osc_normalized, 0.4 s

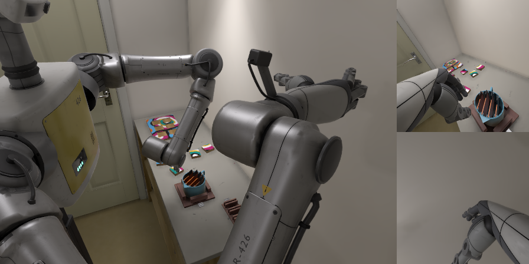R 646 -108 734, 24 97 -7, 97 -24 2, 104, tips 9 -10 133, 25 112 135, 7 113 135, -11 113 131. L 347 267 203, 26 8 -96, 12 -99 -5, 24, tips 15 -30 135, 25 -71 135, 7 -70 135, -11 -71 131. Camera 420 -551 917, 2 83 -56, 100 -4 -2

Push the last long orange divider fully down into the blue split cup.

done
